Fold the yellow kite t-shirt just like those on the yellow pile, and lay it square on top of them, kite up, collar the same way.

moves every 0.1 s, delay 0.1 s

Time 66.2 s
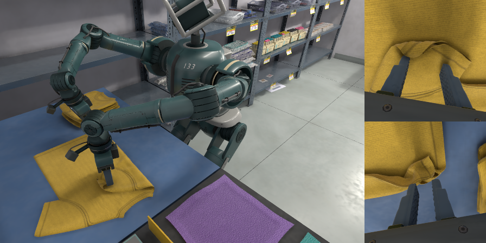C534 R412642444519597517432500574021e405572507 L442653386500600500461500592044e515581383

L504493499500496500497
L503494498500496500500
L503494498500496500496
L503495498500495500500
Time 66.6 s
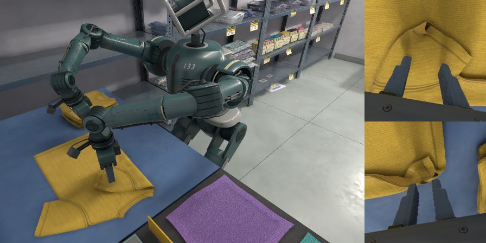C534 R412642444519597517432500574021e405572507 L443650385500600499457501590037e517579383

L503496498500495500497
L502497497500495500500
L501497497500495500500
L500498497500496500500
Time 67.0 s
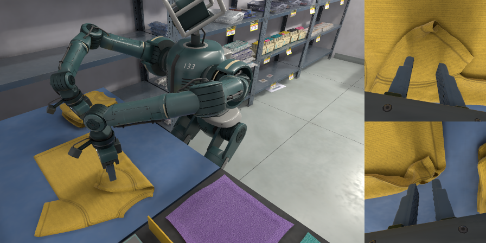C534 R412642444519597517432500574021e405572507 L444648384500600499450500587033e518578383

L500499497500496500497e500495502
L500500497500497500500e500497501
L499499498500498500500
hold
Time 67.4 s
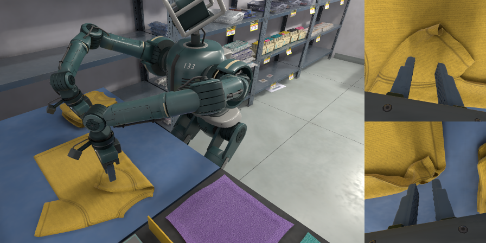C534 R412642444519597517432500574021e405572507 L444648383500600500446500584030e518577383

hold
hold
L504500500500499500500
L508500499500498500500
L513501498500497501500
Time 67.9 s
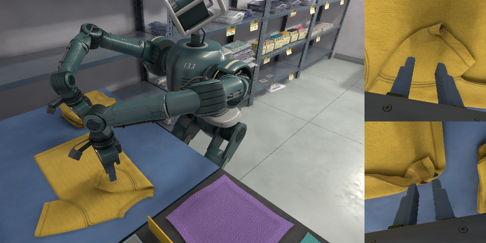C534 R412642444519597517432500574021e405572507 L445648383500600500445500583030e519577383

L517502498500495500500
L519504498500495500500
L518505499500495500500
L516506500501494500500
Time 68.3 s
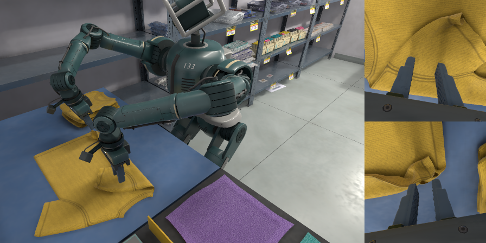C534 R412642444519597517432500574021e405572507 L452649382500600499440500580030e525576380

L515506501501494500500
L514508501500496500500
L513510501500497500500
L510510502500497500500
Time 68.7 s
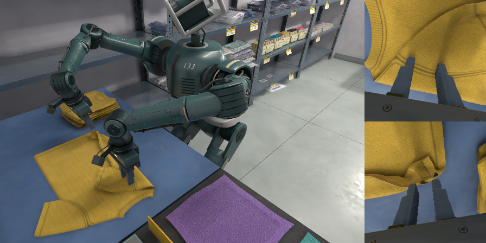C534 R412642444519597517432500574021e405572507 L459652383499600500434500575030e531576379

L507507502
L503504501
hold
hold
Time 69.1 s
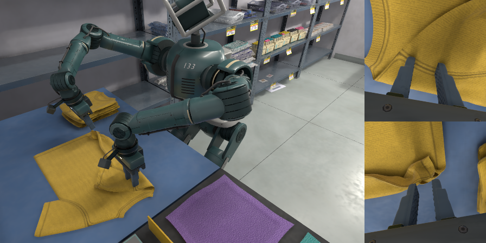C534 R412642444519597517432500574021e405572507 L461654383499600500432500574030e533577378

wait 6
L500501500
hold
hold
hold
L501500500500499500500
L502500501500498500500
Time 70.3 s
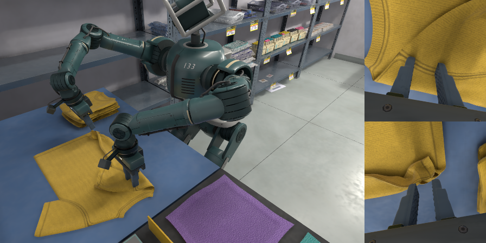C534 R412642444519597517432500574021e405572507 L461655383499600500432500574030e533577378

L504501502500498500500
L505501502500497499500
L505500502500497499500
L505500502500497500500
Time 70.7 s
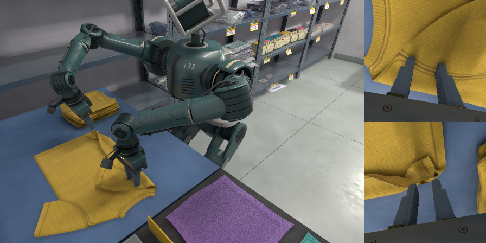C534 R412642444519597517432500574021e405572507 L462655384500600500430500572030e534577377

L505500502500497500500
L504500502500497500500
L504500502500497500500
L505501502500497500500
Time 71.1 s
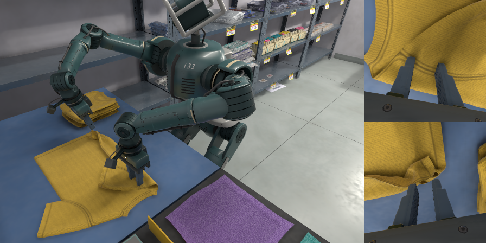C534 R412642444519597517432500574021e405572507 L464655385500600500427500568030e536577377

L505501502500497500500
L504500501500498500500
L503500501500498499500
hold
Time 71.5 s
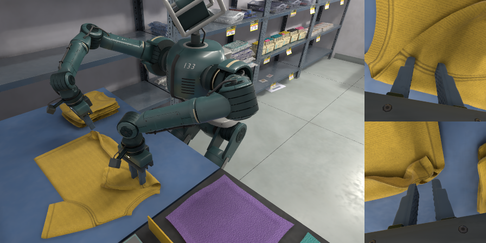C534 R412642444519597517432500574021e405572507 L466655385500600500424500565030e537576377

hold
hold
L500497501
L499493502501501501500
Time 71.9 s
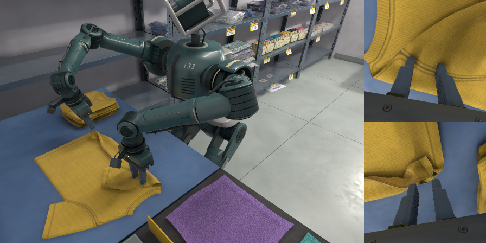C534 R412642444519597517432500574021e405572507 L466655386501600500424501565030e537576377

L497489504501502501500
L495489507
L491492511500502500500
L488496515500503500500
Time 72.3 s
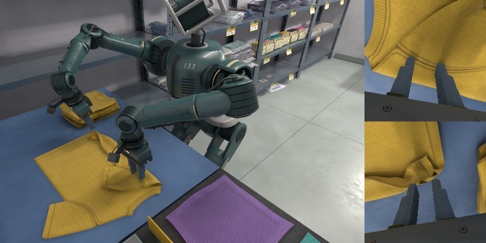C534 R412642444519597517432500574021e405572507 L465651388500600501425499566030e537575378

L484498520500503500500
L482499523500503500500
L480499526500503500500
L479499527
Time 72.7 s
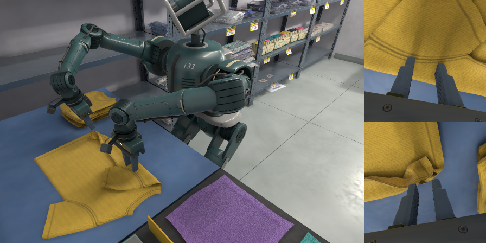C534 R412642444519597517432500574021e405572507 L458650396500600501428500570030e530574380

L479499526500502500500
L480500525500503500500
L481499524500503501500e477497513
L483500522500502501500
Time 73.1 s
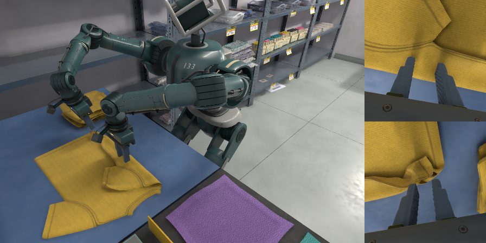C534 R412642444519597517432500574021e405572507 L449650407500600500431500572030e519574384

L486505518500502500500
L489511513500501500500
L493512509
L496508505
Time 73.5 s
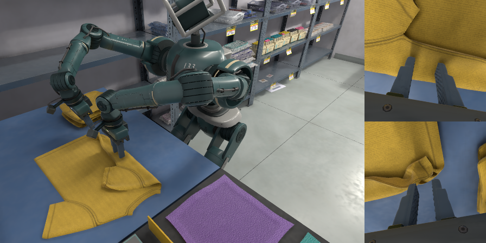C534 R412642444519597517432500574021e405572507 L444652414500600500432500573030e511574388

L498504502
hold
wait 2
L500501500
L500502500
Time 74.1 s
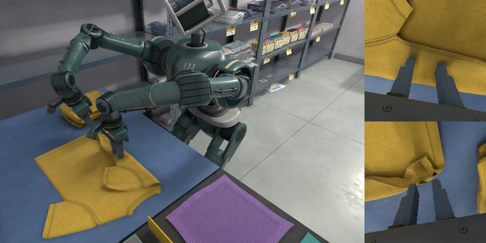C534 R412642444519597517432500574021e405572507 L443654415500600500432500573030e510575389

L500502500
L500502500
L500503500
L500503500
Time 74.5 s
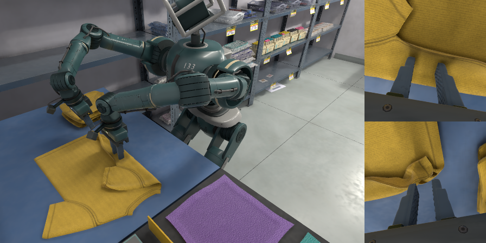C534 R412642444519597517432500574021e405572507 L443655415500600500432500573030e509575389

L500503500
hold
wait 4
R502501499
R505501498499500501497
